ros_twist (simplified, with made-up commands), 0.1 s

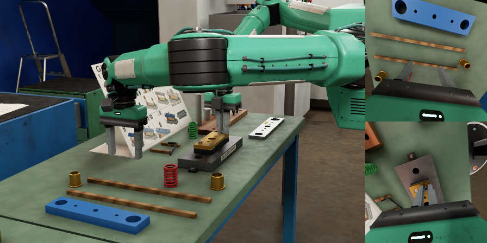R 498 -58 73, -1 0 -100, -99 15 1, 11. L 595 371 122, 1 0 -100, 100 0 1, 68. Base. Camera -46 1349 513, 42 -87 -26, -90 -43 -3

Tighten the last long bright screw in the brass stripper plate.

right_twist: {linear: {x: 0.003, y: 0.000, z: -0.001}, angular: {x: -0.01, y: 0.00, z: -2.23}}
right_gripper: {position: 0.000}
left_twist: {linear: {x: 0.000, y: 0.000, z: 0.000}, angular: {x: 0.00, y: 0.00, z: 0.00}}
left_gripper: {position: 0.068}
cmd_vel: {linear: {x: 0.000, y: 0.000}, angular: {z: 0.00}}
